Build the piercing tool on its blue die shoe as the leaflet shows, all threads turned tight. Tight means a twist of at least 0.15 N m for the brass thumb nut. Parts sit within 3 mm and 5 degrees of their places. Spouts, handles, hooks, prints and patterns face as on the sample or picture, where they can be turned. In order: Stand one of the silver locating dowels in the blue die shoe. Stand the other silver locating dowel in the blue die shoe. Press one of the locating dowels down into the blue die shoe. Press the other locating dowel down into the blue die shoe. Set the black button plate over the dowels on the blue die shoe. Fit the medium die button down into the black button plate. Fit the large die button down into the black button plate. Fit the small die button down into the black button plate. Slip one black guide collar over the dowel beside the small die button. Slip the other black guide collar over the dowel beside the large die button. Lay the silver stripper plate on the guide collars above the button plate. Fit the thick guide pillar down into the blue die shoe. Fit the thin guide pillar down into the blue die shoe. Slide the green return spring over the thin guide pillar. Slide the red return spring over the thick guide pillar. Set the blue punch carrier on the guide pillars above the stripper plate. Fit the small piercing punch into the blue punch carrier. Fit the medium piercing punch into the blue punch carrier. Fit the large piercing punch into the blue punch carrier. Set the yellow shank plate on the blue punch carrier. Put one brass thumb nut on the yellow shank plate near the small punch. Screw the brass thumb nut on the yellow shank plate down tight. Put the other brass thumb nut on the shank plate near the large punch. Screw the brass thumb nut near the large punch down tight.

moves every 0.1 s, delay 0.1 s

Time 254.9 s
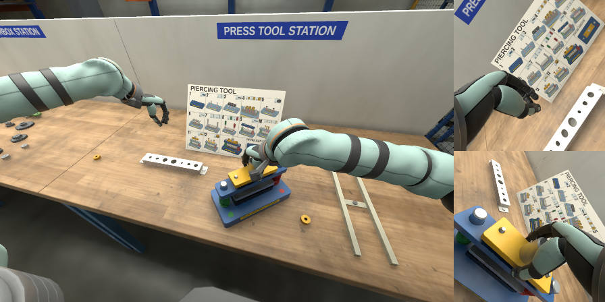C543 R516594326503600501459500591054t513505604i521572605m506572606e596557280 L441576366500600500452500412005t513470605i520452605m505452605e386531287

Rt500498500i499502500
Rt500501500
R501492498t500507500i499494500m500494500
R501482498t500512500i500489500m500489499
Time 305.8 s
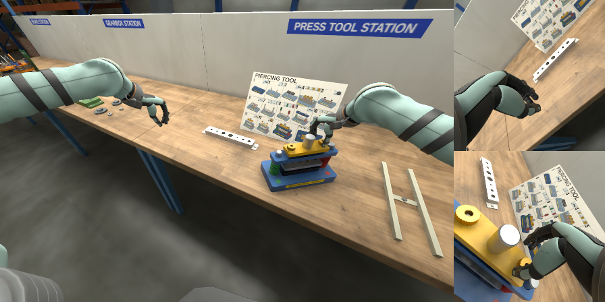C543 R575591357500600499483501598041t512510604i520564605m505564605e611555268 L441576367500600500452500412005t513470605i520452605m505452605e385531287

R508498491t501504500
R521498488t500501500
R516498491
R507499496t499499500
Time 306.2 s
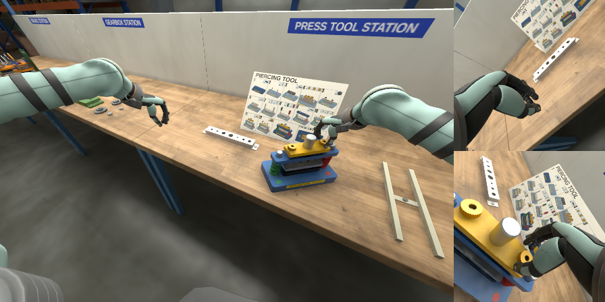C543 R580591354500600500483500598036t513515604i520564605m505564605e615555264 L441576366500600500452500412005t513470605i520452605m505452605e385531287

hold
hold
R499498499
hold
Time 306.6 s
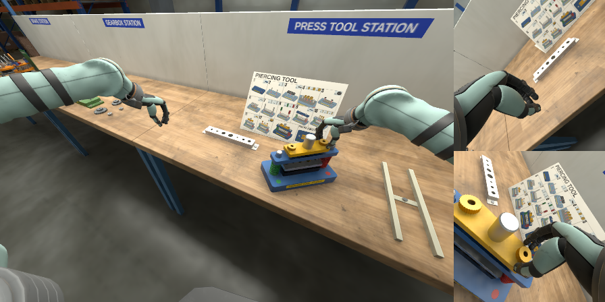C543 R580591354500600499483501598037t513515604i520564605m505564605e615555264 L441576366500600500452500412005t513470605i520452605m505452605e385531287

hold
R500497499
R499497499501488500500
R499498499500467500500
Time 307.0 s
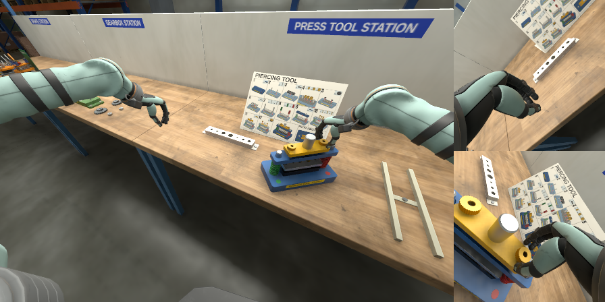C543 R580590354500600500480500598037t513515604i520564605m505564605e615555264 L441576366500600500452500412005t513470605i520452605m505452605e385531287

R500499499500453500500
R501499499500449500500
R500499498501460500500t500505500i500494500m500495500
R499500498501481500500
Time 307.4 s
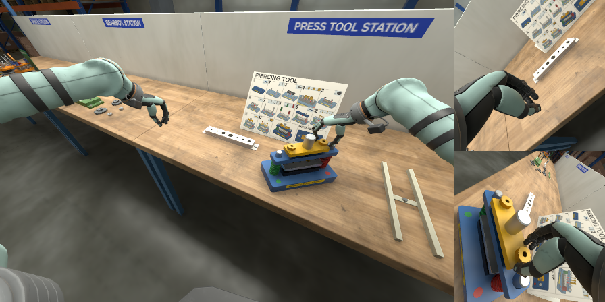C543 R580590354500600499423500564036t513515604i520564605m505564605e610559269 L441576366500600500452500412005t513470605i520452605m505452605e385531287

Ri500494500
Rt500504500i500494500m500495500
R500498498500500500500t500499500i500494500m500495500
Ri500494500
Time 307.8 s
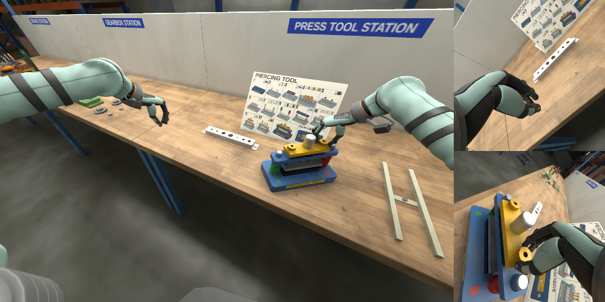C543 R580591354500600500417500556025t512519604i520555606m505557605e607560271 L441576366500600500452500412005t513470605i520452605m505452605e385531287

Ri500499500m500495500
Rm500495500
Rm500495500
Rt501512498i499492498m500496498
R501499498t502523494i498487496m500491495
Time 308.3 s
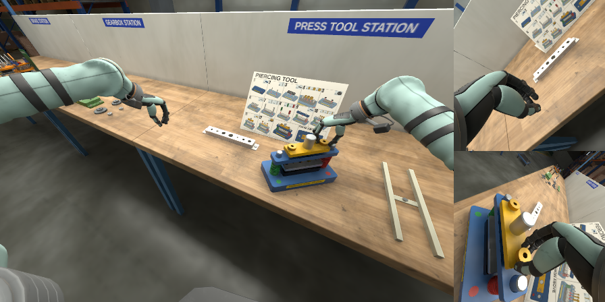C543 R580590354500600500417500556025t512517604i521554606m505553606e607559271 L441576366500600500452500412005t513470605i520452605m505452605e385531287

R501501498t503531489i497482494m500486493
R501501498500505500500t502523493i497487496m500490495
R501500499500515500500i497487495m499489495
R501500499500521500500t503526491i497486494m499488494
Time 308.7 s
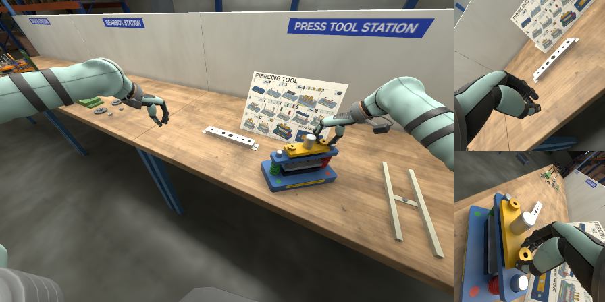C543 R580591354500600500419500559020t513520604i521552606m506553605e608560271 L441576366500600500452500412005t513470605i520452605m505452605e385531287

R501500498500523500500t503529489i497484493m499487493
R501500498500524500500t504530488m500486493
R501500499501524500500
R501500499501523500500
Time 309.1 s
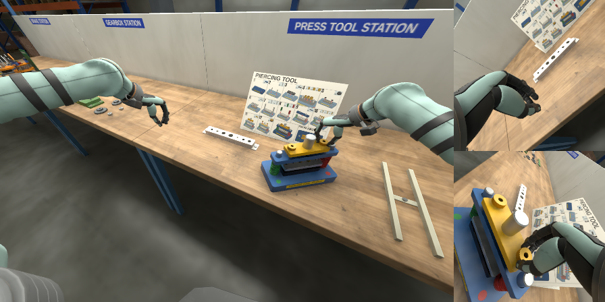C543 R580591354500600500443501583019t512520604i520552605m505553605e613559266 L441576366500600500452500412005t513470605i520452605m505452605e385531287

R501500498500523500500
R501500498500523501500
R500500498500523501500
R500500498500524500500
